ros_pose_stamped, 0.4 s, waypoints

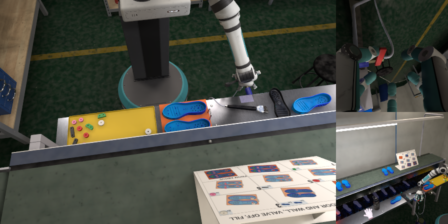R 416 508 21, -39 41 -83, -59 58 56, 70, tips 0 -48 148, 38 -13 146, 24 32 147, -24 33 147, -39 -13 147. Base. Camera 1036 -16 1035, -43 6 -90, 15 99 0
pose: {position: {x: 0.4162, y: 0.5075, z: 0.0208}, orientation: {x: 0.369, y: -0.881, z: -0.276, w: 0.103}}
gripper: {position: 0.0699}
thumb: {thumb_x: 0.0000, thumb_y: -0.0481, thumb_z: 0.1475}
index: {index_x: 0.0383, index_y: -0.0125, index_z: 0.1463}
middle: {middle_x: 0.0239, middle_y: 0.0324, middle_z: 0.1467}
ring: {ring_x: -0.0237, ring_y: 0.0328, ring_z: 0.1468}
little: {little_x: -0.0389, little_y: -0.0125, little_z: 0.1469}
base: {forward: 0.0000, left: 0.0000, turn_left: 0.000}

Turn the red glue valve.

pose: {position: {x: 0.3906, y: 0.5159, z: 0.0180}, orientation: {x: 0.363, y: -0.882, z: -0.278, w: 0.114}}
gripper: {position: 0.0549}
thumb: {thumb_x: 0.0000, thumb_y: -0.0340, thumb_z: 0.1456}
index: {index_x: 0.0387, index_y: -0.0125, index_z: 0.1464}
middle: {middle_x: 0.0239, middle_y: 0.0324, middle_z: 0.1468}
ring: {ring_x: -0.0243, ring_y: 0.0327, ring_z: 0.1462}
little: {little_x: -0.0387, little_y: -0.0128, little_z: 0.1461}
base: {forward: -0.0004, left: -0.0001, turn_left: 0.001}
